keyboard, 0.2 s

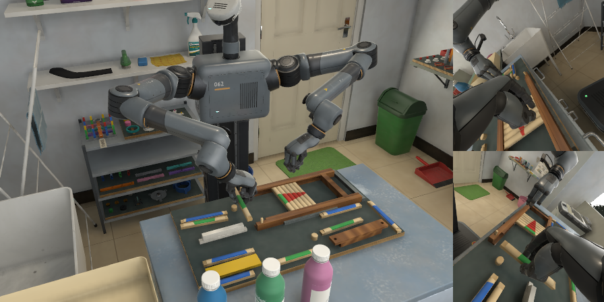R 26 768 976, -3 100 5, 93 1 38, 12, tips 17 32 123, 25 62 124, 6 60 125, -14 42 57. L 224 762 1145, 0 100 0, 94 0 35, 4, tips 17 -37 123, 24 -57 125, 6 -57 124, -13 -40 67. Base. Camera 1748, -1 52 86, 100 2 0

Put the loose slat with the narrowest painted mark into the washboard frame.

R> d24 f6 w32 j1 x12
